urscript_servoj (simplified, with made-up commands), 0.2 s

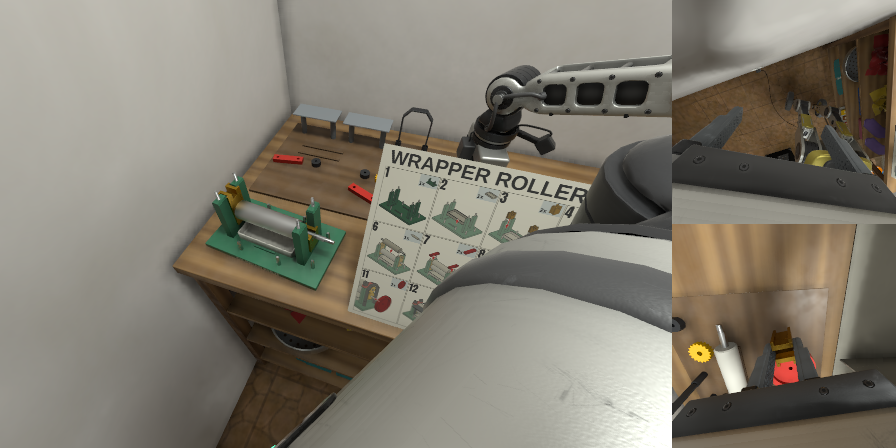R joints 78 103 -102 101 -92 66 -43, 265 -546 909, 0 0 -100, -66 75 0, 26. L joints 11 110 13 135 -59 92 -135, 263 307 1149, 0 0 -100, 0 -100 0, 110. Torso joints 474. Base. Head -40 51. Camera 98 -49 1341, 48 -40 -78, -64 -77 0
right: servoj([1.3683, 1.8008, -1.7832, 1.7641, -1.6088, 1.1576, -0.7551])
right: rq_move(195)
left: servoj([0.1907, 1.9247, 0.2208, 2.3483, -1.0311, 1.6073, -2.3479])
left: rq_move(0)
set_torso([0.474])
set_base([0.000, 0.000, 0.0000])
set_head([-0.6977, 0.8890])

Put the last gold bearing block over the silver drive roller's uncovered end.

right: servoj([1.4002, 1.7581, -1.6620, 1.8321, -1.6110, 1.3098, -0.7921])
right: rq_move(219)
left: servoj([0.1924, 1.9227, 0.2187, 2.3484, -1.0323, 1.6083, -2.3482])
set_base([0.000, 0.000, 0.0004])
